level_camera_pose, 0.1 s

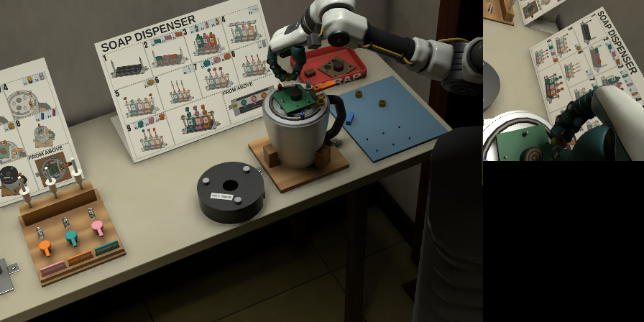R 20 1109 1397, 1 100 2, -95 0 32, 8, tips 14 36 124, 24 57 125, 6 60 125, -11 43 56, -22 42 51. Base. Camera 2150, -5 70 71, 100 7 0
R505777599501600502405500532008t500500500i500500500m500500500r500500500l500500500 B500500500

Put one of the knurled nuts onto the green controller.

R502780594501600501403501523000t503521492i498491496m499488494
